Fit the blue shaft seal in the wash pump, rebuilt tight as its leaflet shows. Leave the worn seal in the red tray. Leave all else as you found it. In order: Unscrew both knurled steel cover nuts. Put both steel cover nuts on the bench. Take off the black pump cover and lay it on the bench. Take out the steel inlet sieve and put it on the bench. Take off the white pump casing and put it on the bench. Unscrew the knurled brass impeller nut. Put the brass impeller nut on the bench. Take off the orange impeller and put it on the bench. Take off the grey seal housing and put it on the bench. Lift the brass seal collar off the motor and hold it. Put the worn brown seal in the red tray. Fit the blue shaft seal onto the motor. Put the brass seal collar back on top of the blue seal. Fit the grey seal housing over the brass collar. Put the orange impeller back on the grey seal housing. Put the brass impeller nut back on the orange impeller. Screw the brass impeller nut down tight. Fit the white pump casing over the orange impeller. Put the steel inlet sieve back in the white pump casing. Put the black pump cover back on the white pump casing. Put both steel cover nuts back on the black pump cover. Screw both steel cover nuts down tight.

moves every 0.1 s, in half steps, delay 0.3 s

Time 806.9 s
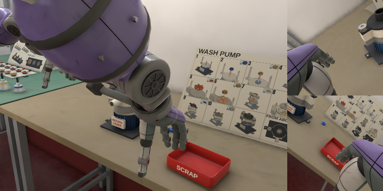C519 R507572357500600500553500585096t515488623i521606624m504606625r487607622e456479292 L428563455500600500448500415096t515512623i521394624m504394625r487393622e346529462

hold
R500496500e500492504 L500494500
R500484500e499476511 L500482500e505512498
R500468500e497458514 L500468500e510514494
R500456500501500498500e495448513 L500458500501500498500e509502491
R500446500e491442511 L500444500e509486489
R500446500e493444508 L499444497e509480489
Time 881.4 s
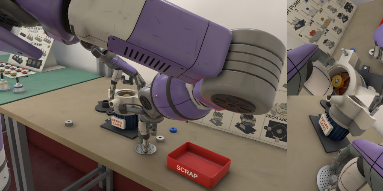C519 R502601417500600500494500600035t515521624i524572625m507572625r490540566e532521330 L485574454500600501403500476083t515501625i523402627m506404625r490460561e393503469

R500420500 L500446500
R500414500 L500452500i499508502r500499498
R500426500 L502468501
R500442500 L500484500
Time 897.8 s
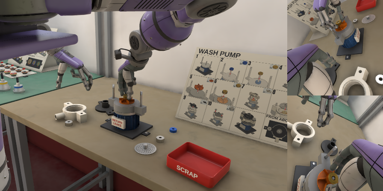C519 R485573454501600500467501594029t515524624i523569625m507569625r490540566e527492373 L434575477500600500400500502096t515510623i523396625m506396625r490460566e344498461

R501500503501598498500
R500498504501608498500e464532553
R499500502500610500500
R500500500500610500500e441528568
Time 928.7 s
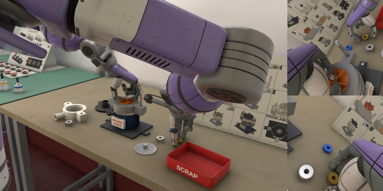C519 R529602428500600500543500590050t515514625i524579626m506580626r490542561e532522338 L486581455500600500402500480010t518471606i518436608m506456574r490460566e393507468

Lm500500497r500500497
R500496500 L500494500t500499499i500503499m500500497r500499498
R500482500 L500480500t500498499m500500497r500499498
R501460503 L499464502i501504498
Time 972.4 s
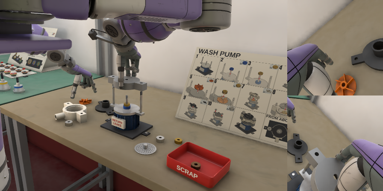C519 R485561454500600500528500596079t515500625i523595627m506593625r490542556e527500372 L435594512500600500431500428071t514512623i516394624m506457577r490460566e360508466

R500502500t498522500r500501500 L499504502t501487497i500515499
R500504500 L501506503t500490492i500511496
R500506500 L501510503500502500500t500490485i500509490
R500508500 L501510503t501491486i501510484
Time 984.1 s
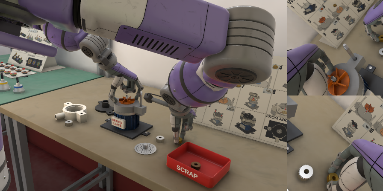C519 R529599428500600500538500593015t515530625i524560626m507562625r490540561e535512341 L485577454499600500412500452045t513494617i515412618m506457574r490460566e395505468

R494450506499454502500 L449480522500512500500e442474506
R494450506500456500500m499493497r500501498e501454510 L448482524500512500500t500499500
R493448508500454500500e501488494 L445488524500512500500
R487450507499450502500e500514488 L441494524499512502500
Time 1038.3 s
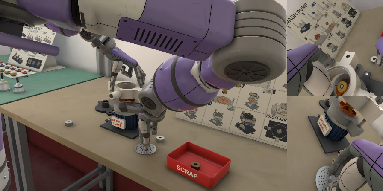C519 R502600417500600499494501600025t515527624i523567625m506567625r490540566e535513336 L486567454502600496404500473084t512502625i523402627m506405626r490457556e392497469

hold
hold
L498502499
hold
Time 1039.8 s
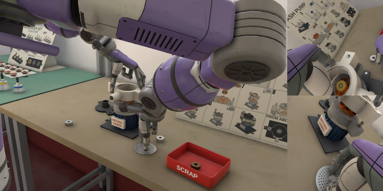C519 R502600417500600499494501600025t515527624i523567625m506567625r490540566e535513336 L486568454502600496403501474084t514502625i523402627m506405626r490457556e392498469

L498500499500504500500
L499502497500506500500
L499502497500508500500
L499502497500508500500
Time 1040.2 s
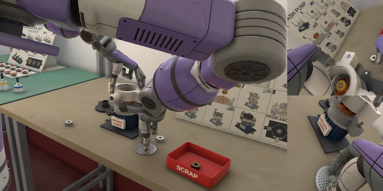C519 R502600417500600499494501600025t515527624i523567625m506567625r490540566e535513336 L486569454502600496403501474084t514502625i523402627m506405626r490457556e392498469

hold
L502500497500500500500
L502500497500496500500
L501502498500496500500
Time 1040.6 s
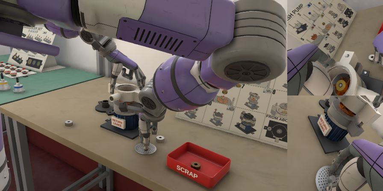C519 R502600417500600499494501600025t515527624i523567625m506567625r490540566e535513336 L486569454502600496402501479084t516502625i522402627m505405626r490457556e392498469

hold
L499500497
hold
hold
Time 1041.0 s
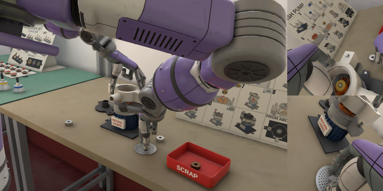C519 R502600417500600499494501600025t515527624i523567625m506567625r490540566e535513336 L486569454502600496403501476084t515502625i523402627m505405626r490457556e392499469

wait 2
L501500498t500476501m501514499
L502502497
L501502498500502500500
R500500500 L501504498500504500500
L501502498500506500500
hold
L499500497
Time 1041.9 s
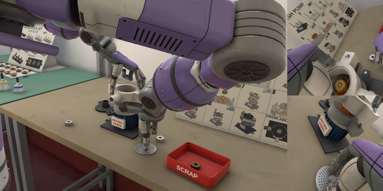C519 R502600417500600499494501600025t515527624i523567625m506567625r490540566e535513336 L486570454502600496403501477084t514502625i523402627m505405626r490457556e392499469

L499500497500498500500
L499500497500496500500
L500502496500494500500
L500502496500494500500
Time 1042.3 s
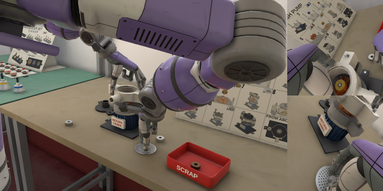C519 R502600417500600499494501600025t515527624i523567625m506567625r490540566e535513336 L486570454502600496403501478084t515502625i523402627m505405626r490457556e392499469

L500500496500494500500
hold
L501500498500500500500
L503500499500504500500
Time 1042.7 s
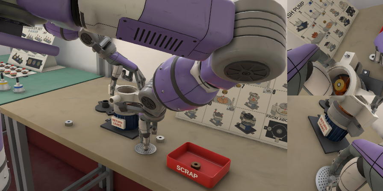C519 R502600417500600499494501600025t515527624i523567625m506567625r490540566e535513336 L486570454502600496403501474084t513502625i523402627m505405626r490457556e392500469

L503500499500506500500
hold
L501502498
hold
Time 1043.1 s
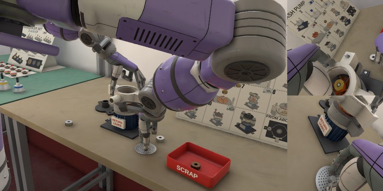C519 R502600417500600499494501600025t515527624i523567625m506567625r490540566e535513336 L486571454502600496403501475084t513503625i523402627m505405626r490457556e392500469

L501500498
hold
hold
Lt503476501i500507501
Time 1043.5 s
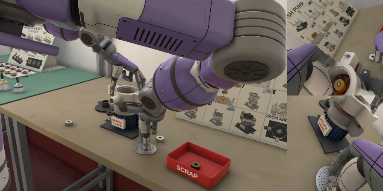C519 R502600417500600499494501600025t515527624i523567625m506567625r490540566e535513336 L486571454502600496403501475084t514503625i523402627m505406626r490457556e392500469

L501502498
L501504498
L499506497
hold
L500502496
L500504496
hold
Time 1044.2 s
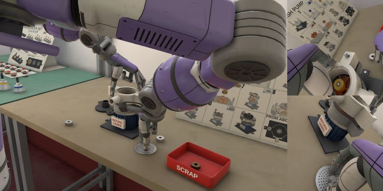C519 R502600417500600499494501600025t515527624i523567625m506567625r490540566e535513336 L486572454502600496403501476084t514503625i523402627m505406626r490457556e392501469

L499504497
L499504497
L500506496
hold
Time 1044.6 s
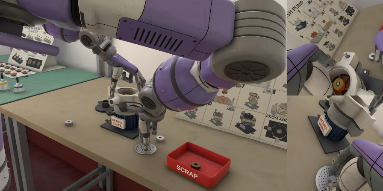C519 R502600417500600499494501600025t515527624i523567625m506567625r490540566e535513336 L486572454502600496403501476084t514503625i523402627m505406626r490457556e392501469

L500504496
L500506496
hold
L499506497
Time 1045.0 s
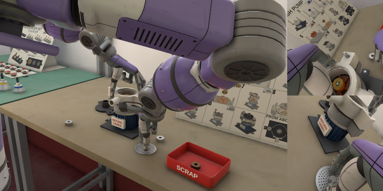C519 R502600417500600499494501600025t515527624i523567625m506567625r490540566e535513336 L486573454502600496403501475084t514503625i523402627m505406626r490457556e392501469

hold
L500506500
L500504500500502500500
L498504499
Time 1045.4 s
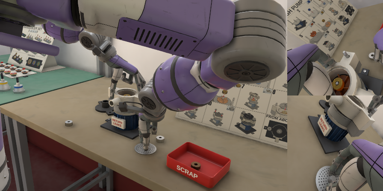C519 R502600417500600499494501600025t515527624i523567625m506567625r490540566e535513336 L486573454502600496403501475084t514503625i523402627m505406626r490457556e392502469

L498506499500502500500
L498506499499502497500
L498506499498502495500
L498506499498502495500
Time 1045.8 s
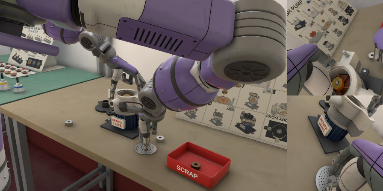C519 R502600417500600499494501600025t515527624i523567625m506567625r490540566e535513336 L486574454503600496403502476084t515503625i523402627m505406626r490457556e392502469

L500506500498500495500
L500508500
L500508500499500502500t500474502m501511499
L500506500498502508500
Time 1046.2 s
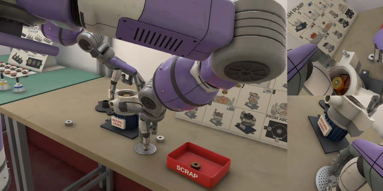C519 R502600417500600499494501600025t515527624i523567625m506567625r490540566e535513336 L486574454507600495403506477084t515504625i523403627m505407626r490457556e390504469

L500506500497502510500
L500500500502500497500
hold
hold
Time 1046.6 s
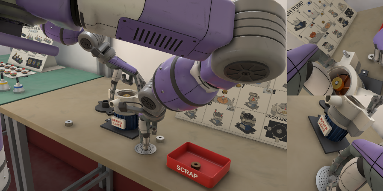C519 R502600417500600499494501600025t515527624i523567625m506567625r490540566e535513336 L486574454504600493403502477084t515504625i523403627m505407626r490457556e391502469

L502502501500500500500
hold
R500502500
R500504500 L500500500
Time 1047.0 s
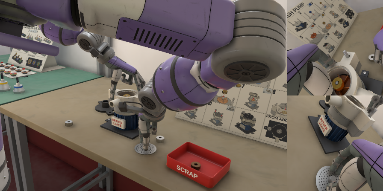C519 R502600417500600499494501600025t515527624i523567625m506567625r490540566e535513336 L486574454507600494403505477084t515504625i523403627m505406626r490457556e390503469

R502506501
R502506501500498500500
R500504500
hold
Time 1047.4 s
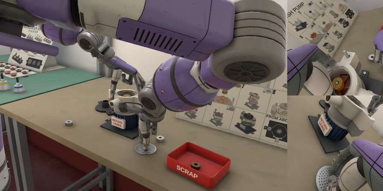C519 R502600417500600499495501600025t515527624i523567625m506567625r490540566e535513336 L486574454506600494403505477084t515503625i524403627m505406626r490457556e390503469

hold
Rt500505500i500495500m500495500 L500502500t500487502i499503501m501506500
Lt500501500i500499500m500501500
R500502500t500505500i500495500m500495500 Lm500499500
Rt500504500i500495500m500495500 Lt500501500i500498500m500499500
Rt500504500i500495500m500495500 Lt500501500m500498500
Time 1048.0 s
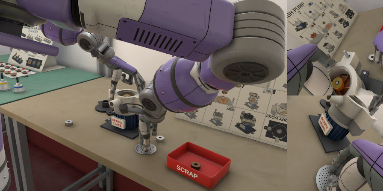C519 R502601417500600499494501600020t515529624i524564625m506564626r490540566e535513337 L486574454507600494403505477085t515504625i523403627m506406627r490457556e390503469

Rt500504500i500495500m500494500 Lt500501500m500497500
Rt500504500i500495500m500494500 Lt500501500
R500500500t500499500i500494500m500499500
Rt500504499i500498499m500498498
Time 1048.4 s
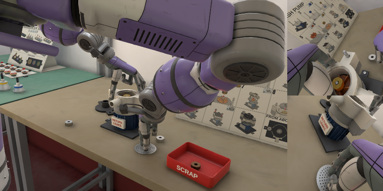C519 R502601417500600499494501600009t515534624i524558626m506558626r490540566e535513337 L486574454507600494403505477090t514508624i524401627m505404627r490457556e390504469

Rt501509497i499498498m499496497r500500498
Rr500500497
Rt501507498i499499499m500497499r500500497 Lt501499500i500498499
R500490500r500500497 L500490500
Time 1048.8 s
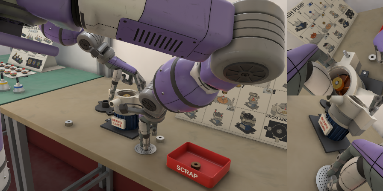C519 R502601417500600499494501600007t515533625i524555626m507556625r490540566e535513337 L486574454507600494403505477092t514509624i523401627m505402627r490457556e390504469

R500476500500502500500i500497500m500496499r500500497 L501472498501500503500
R499452502500504500500i500497499r500500497 L498460503503500504500
R498428503500508500500t500506498r500501498 L493458512504502505500t500501500i500495499m500497500r500501502
R496408507500510500500t500507498i499497499r500501498 L480470535503506504500t500502500i500493498m501495499r500501505
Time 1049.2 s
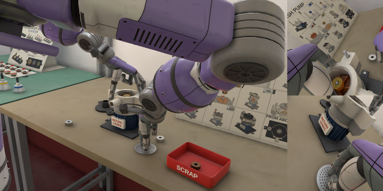C519 R502600417500600499494501600007t515535624i524556625m506557626r490540562e535512336 L486573454507600494403505477091t515508624i523403627m505402627r490457556e390502469

R495398513500510500500t500508498m500495498r500501498e507450495 L465484563503510504500m501495499r500501505
R489398524500510500500i499496499r500501498e506450510 L452500581503510504500t500501500r500501506
R483400534500510500500e504454525 L448508590503510502500r500501505
R477412549500510500500r500501499e500462548 L447516592503512502500r500501504
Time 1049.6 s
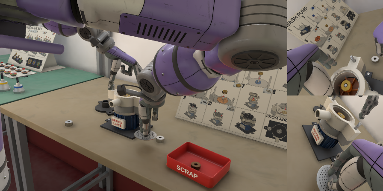C519 R502584418500600500500500600006t515535624i524556625m506556626r490541559e536504334 L484565459504600496402503480096t515509624i523400626m506398626r490458559e386496470

R472428567500512500500e496470573 L447524592503512504500i501497499
R465452583500512500500e488480596 L449536586503512504500
R457480593499510502500e480494610 L452552581503512502500
R456502595500510500500e471506610 L459566569502512501500
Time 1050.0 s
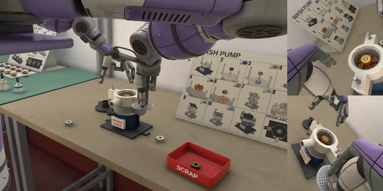C519 R498564426500600500507500600006t515535624i524555625m506556626r490542557e536496343 L472567478502600498401501488096t515510624i523399626m506396626r490460565e377496470

R458518591500510500500e463516603 L468580553502512501500
R469526572501510498500 L481574533503512499500
R480536544500508500500 L489564515
R492530518 L497538505502504501500
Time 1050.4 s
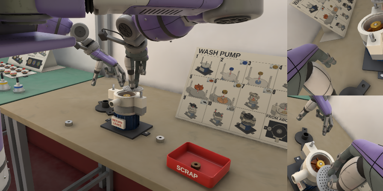C519 R489561445500600499515501599006t515535624i524555625m506556626r490543557e531496365 L463579494500600499400500496096t515510624i524398626m506396626r490460566e375506469

hold
R500504500503500499500
L500500500
hold
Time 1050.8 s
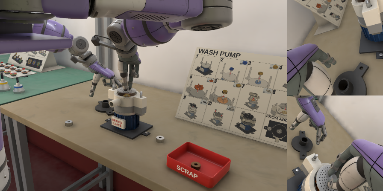C519 R485567454500600499520501598006t515535624i524555625m506556626r490543557e527500372 L461590497500600499400500501096t515510624i524398626m506396626r490460566e378513468

hold
R501500498 Lt500493501i500503500m500505500
R502500497 Lt500487501i500509500m500510500
R501502498 Lt500487500i500508499m500511499
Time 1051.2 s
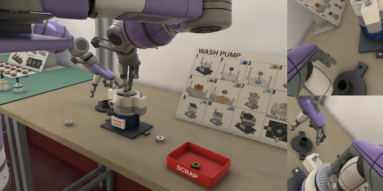C519 R485567454500600500520500598006t515535624i524555625m506556626r490543557e527500372 L461590497500600500400500501096t515510624i524398626m506396626r490460566e378513468

R500504500 Lt500490500i500505499m500511500
R500506500 L498502499t500490500i500507499m500512500
R500506500 L498506499500498500500t500489500i500511500m500512500
R500506500 L498510499t500496500i500511500m500505500
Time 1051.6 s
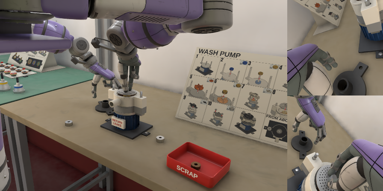C519 R486567453500600500520500598006t515535624i524555625m506556626r490543557e527501372 L461590497499600500400499501072t515495625i524408626m506409625r490460566e378513468

R500506500 L498510499500498500500t500498500i500505500m500505500
R500504500 L500510500t500498500i500504500
L500510500500498500500
L501510498t500499500
